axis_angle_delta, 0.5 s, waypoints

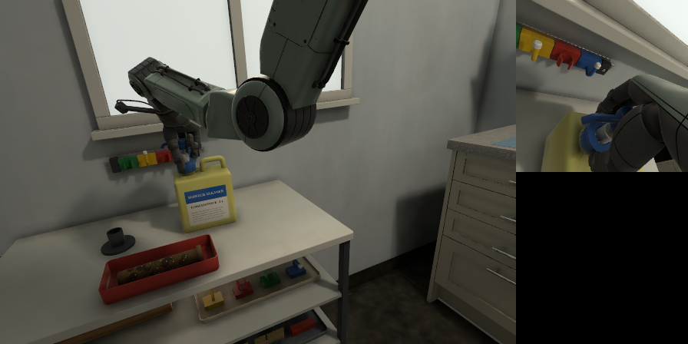R 696 -21 210, 0 0 -100, 61 -79 0, 44, tips 14 25 148, 33 86 150, 9 89 149, -13 51 68. Camera 2 300 414, 71 -62 -33, -68 -73 -8

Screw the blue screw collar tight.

position: -0.2 -0.2 0.0; rotation: 0.08 -0.10 0.99 0.9; gripper: 2.9; thumb: 1.4 3.0 -0.7; index: -0.4 -1.5 -0.4; middle: -0.1 -1.5 -0.4; ring: 0.0 0.1 0.0
